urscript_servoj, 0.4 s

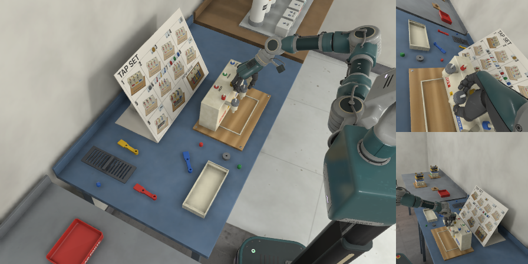R joints 76 110 -103 94 131 -41 -66, 318 -547 978, 0 0 -100, 91 41 0, 37, tips 15 20 124, 24 73 126, 6 72 125, -10 42 57, -22 42 52. Torso joints 795. Base. Camera 468 510 2042, 1 -60 -80, -99 -11 7
servoj([1.3336, 1.9272, -1.7965, 1.6366, 2.2819, -0.7230, -1.1462])
rq_move(156)
set_thumb([0.015, 0.020, 0.124])
set_index([0.024, 0.073, 0.126])
set_middle([0.006, 0.072, 0.125])
set_ring([-0.010, 0.042, 0.057])
set_little([-0.022, 0.042, 0.052])
set_torso([0.795])
set_base([0.000, 0.000, 0.0000])

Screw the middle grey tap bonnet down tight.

servoj([1.4291, 1.6954, -1.8291, 1.3049, 2.3533, -1.3298, -1.8749])
rq_move(155)
set_index([0.024, 0.074, 0.126])
set_middle([0.006, 0.073, 0.126])
set_ring([-0.010, 0.041, 0.063])
set_little([-0.021, 0.039, 0.058])
set_base([0.000, 0.000, 0.0003])
